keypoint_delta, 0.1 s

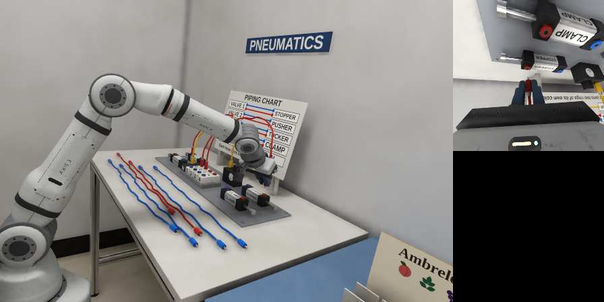R 169 320 940, 41 73 54, -80 1 60, 13. Base. Camera 1240, 3 24 97, 99 -11 0

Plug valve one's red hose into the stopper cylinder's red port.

R501506502490500507510500492 B500500500
